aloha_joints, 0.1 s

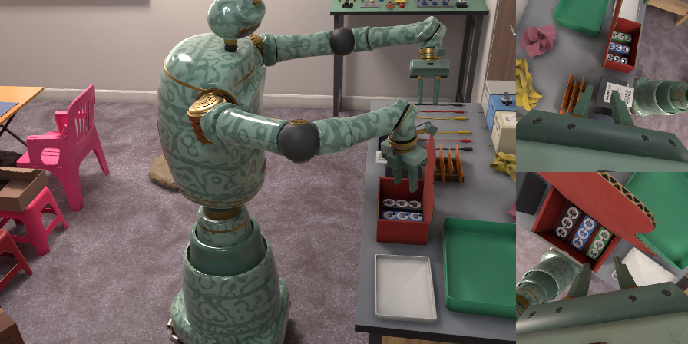R joints 112 40 -105 88 125 -88 24, 575 -214 191, 12 11 -99, 74 -67 1, 41. L joints 98 22 -69 48 140 -108 -28, 646 135 264, 1 -54 -84, -100 -1 0, 33. Torso joints 296. Base. Camera 476 -1497 1030, -19 83 -53, 98 18 -6
[1.703, 0.391, -1.211, 0.840, 2.436, -1.887, -0.488, 0.30, 1.949, 0.705, -1.834, 1.530, 2.187, -1.537, 0.411, 0.38, 0.296, 0.000, 0.000, 0.000]

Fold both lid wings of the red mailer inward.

[1.703, 0.391, -1.211, 0.839, 2.435, -1.887, -0.488, 0.30, 1.943, 0.730, -1.788, 1.476, 2.249, -1.611, 0.209, 0.35, 0.296, 0.000, 0.000, 0.000]
